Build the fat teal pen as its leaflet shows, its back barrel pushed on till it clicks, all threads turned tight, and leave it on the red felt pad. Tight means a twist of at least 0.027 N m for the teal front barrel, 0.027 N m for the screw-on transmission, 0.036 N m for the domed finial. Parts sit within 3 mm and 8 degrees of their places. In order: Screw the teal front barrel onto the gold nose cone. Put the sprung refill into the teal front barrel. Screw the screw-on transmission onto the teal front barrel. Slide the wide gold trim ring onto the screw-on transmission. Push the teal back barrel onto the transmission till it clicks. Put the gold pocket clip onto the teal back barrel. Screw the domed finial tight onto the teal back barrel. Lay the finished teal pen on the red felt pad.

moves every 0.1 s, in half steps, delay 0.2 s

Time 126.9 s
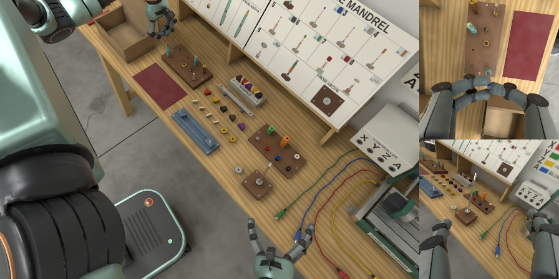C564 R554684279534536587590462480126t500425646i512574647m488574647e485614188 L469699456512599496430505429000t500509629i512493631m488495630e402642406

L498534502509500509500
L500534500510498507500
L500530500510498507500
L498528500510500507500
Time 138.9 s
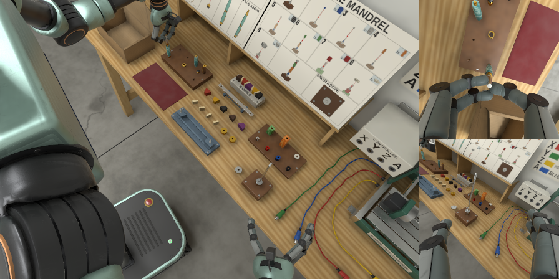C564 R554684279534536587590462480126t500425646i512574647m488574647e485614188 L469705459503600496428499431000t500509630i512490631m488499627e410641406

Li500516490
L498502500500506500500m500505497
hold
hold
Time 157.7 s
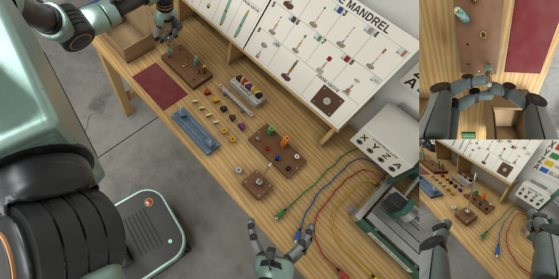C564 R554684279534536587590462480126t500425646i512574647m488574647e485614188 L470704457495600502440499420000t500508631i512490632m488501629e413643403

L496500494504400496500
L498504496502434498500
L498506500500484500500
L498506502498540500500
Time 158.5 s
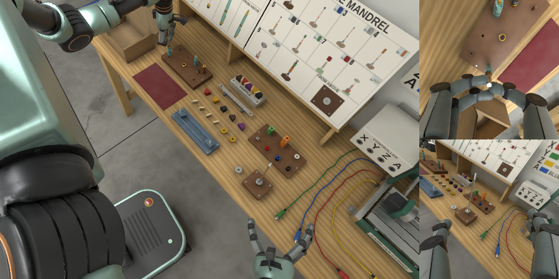C564 R554684279534536587590462480126t500425646i512574647m488574647e485614188 L470705457495600502454499411000t500508631i512490632m488501629e413643403

L502500504498608502500
L502500502498606504500
L504500502498600504500
L502500500498564502500
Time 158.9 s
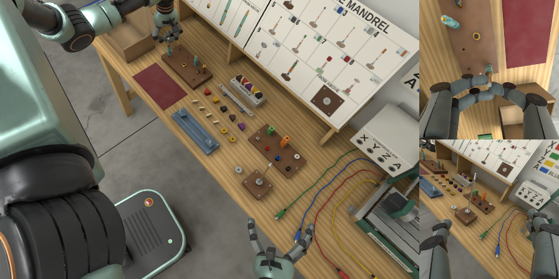C564 R554684279534536587590462480126t500425646i512574647m488574647e485614188 L471705458495600504405497470000t500508631i512490632m488501629e414643402

hold
L498500500500504500500
hold
Lt500486491i500520485
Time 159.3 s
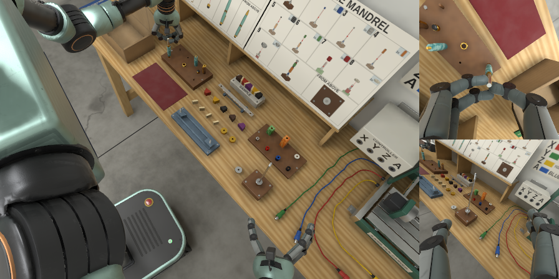C564 R554684279534536587590462480126t500425646i512574647m488574647e485614188 L471705458495600504400495498000t500508631i512490632m488501629e415643402

L498494500
L498490498
L498490500
hold
hold
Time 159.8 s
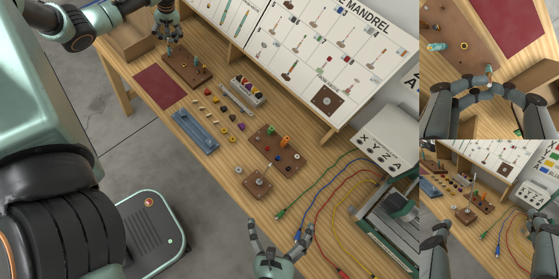C564 R554684279534536587590462480126t500425646i512574647m488574647e485614188 L471704458495600504400495498000t500508631i512490632m488501629e415643402

hold
L496498500500456498500
L494498498502412496500
L492498497502394496500
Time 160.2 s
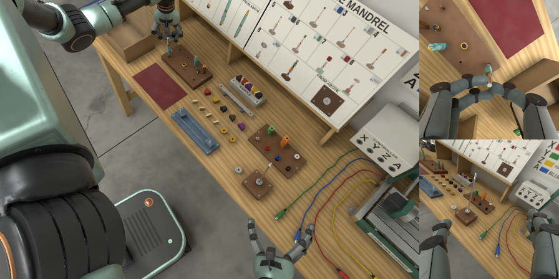C564 R554684279534536587590462480126t500425646i512574647m488574647e485614188 L471704458495600503403496476000t500508631i512490632m488501629e414643403

L492498495502394496500
L492498495502392496500
L494498494502394496500
L496498494502392496500
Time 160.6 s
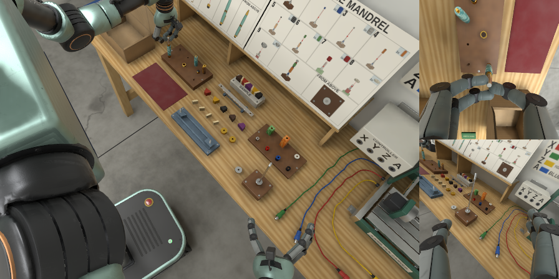C564 R554684279534536587590462480126t500425646i512574647m488574647e485614188 L470704457496600502439499421000t500508631i512490632m488501629e413643403

L496500494502398498500
L498504496502436498500
L498508500500482498500
L498506502500536500500
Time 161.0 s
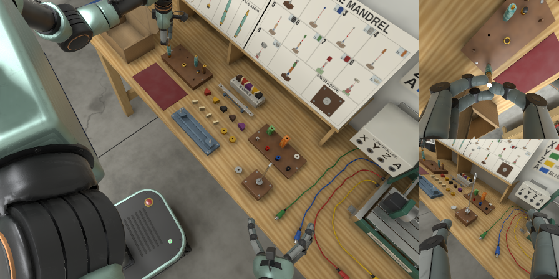C564 R554684279534536587590462480126t500425646i512574647m488574647e485614188 L470705456497600501502501400000t500508631i512490632m488501629e412644403

L500500506500574502500
L500500506498592504500
L500500506498598504500
L502500504498596502500
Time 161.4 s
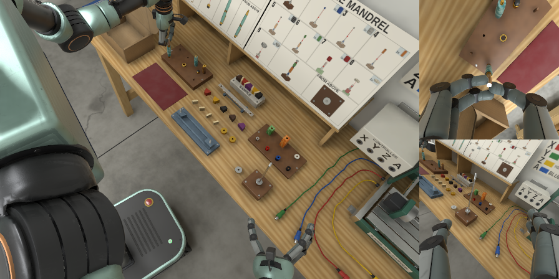C564 R554684279534536587590462480126t500425646i512574647m488574647e485614188 L470705457496600501459500409000t500508631i512490632m488501629e413643403

L502500502498594502500
L502500502498596502500
L502500502498590502500
L502496500498558502500
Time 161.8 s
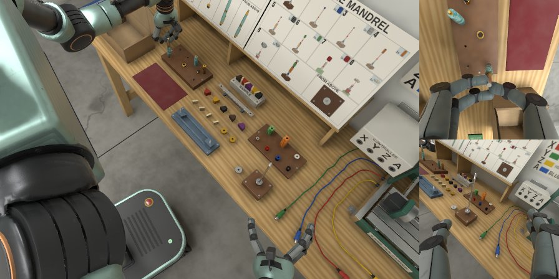C564 R554684279534536587590462480126t500425646i512574647m488574647e485614188 L471705458495600503410497456000t500508631i512490632m488501629e414643403

L500490500500514502500
L498490500502464498500
L494492498502426496500
L492498495502408496500
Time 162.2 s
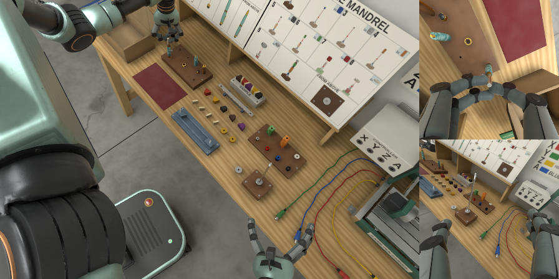C564 R554684279534536587590462480126t500425646i512574647m488574647e485614188 L471704458495600503407497463000t500508631i512490632m488501629e414643403

L492498495502404498500
L494498496502404498500
L496498496502404496500
L496500494502404496500
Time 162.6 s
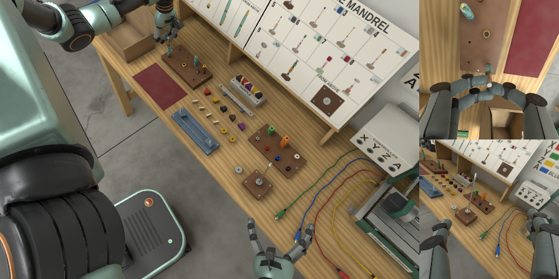C564 R554684279534536587590462480126t500425646i512574647m488574647e485614188 L470704457495600502445499417000t500508631i512490632m488501629e414643403

L496500494502412496500
L496502496502444498500
L496506500500484500500
L498506502500536500500
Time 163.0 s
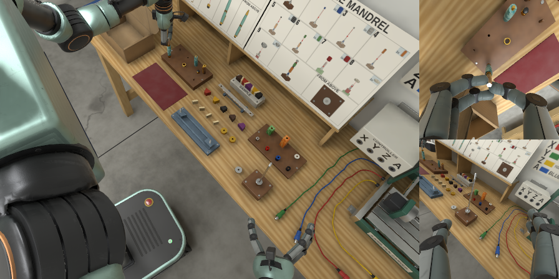C564 R554684279534536587590462480126t500425646i512574647m488574647e485614188 L470705456496600501502501400000t500508631i512490632m488501629e412644403

L500502504498574502500
L500502506498592502500
L502502506498598502500
L502502506498598504500
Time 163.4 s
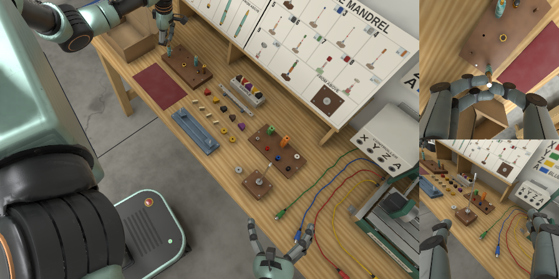C564 R554684279534536587590462480126t500425646i512574647m488574647e485614188 L470705456496600501460499408000t500508631i512490632m488501629e413643403

L502502504498596504500
L502502502498596502500
L502500500498590502500
L500496500500556502500
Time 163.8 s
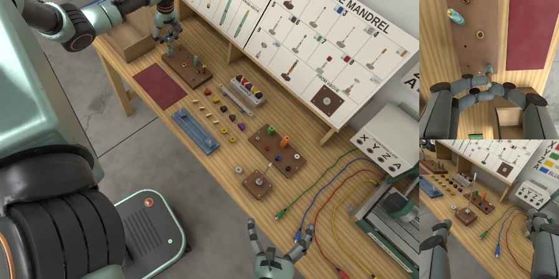C564 R554684279534536587590462480126t500425646i512574647m488574647e485614188 L471706458495600503407497464000t500508631i512490632m488501629e414643403

L498490500500514500500
L496490498500464498500
L496490498502426496500
L494498496502408498500t500490494i500518487m500504497
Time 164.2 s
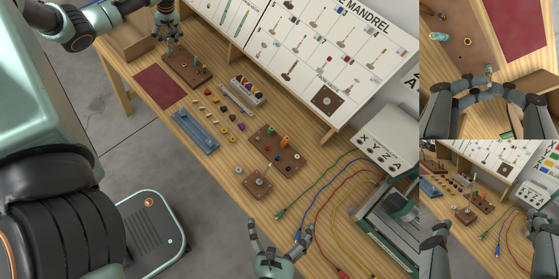C564 R554684279534536587590462480126t500425646i512574647m488574647e485614188 L471705458495600503405496470000t500508631i512490632m488501629e414643403

L492498495502406498500
L494498496502404496500t500488493i500520486m500505496
L494498496502404496500t500486492i500520485m500506495
L496500494502404496500
